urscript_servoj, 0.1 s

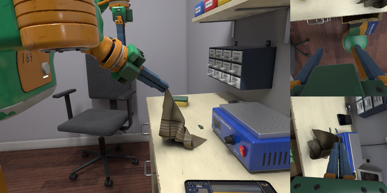R joints 93 20 -94 126 36 -77 -152, 418 53 905, 72 39 -57, 68 -25 69, 2. L joints 130 57 -93 102 -61 115 -130, 308 230 991, 0 0 -100, 0 -100 0, 80. Torso joints 682. Camera 362 -443 1017, 2 96 -26, 100 -3 -6
servoj([1.6279, 0.3502, -1.6356, 2.1922, 0.6262, -1.3484, -2.6451]) # right
rq_move(249) # right
servoj([2.2626, 1.0013, -1.6232, 1.7729, -1.0682, 1.9988, -2.2684]) # left
rq_move(0) # left
set_torso([0.682])

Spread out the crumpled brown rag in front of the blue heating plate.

servoj([1.6673, 0.4575, -1.5076, 2.1579, 0.8000, -1.2680, -2.6760]) # right
rq_move(255) # right
servoj([2.2605, 1.0033, -1.6244, 1.7774, -1.0706, 1.9961, -2.2675]) # left
set_torso([0.683])
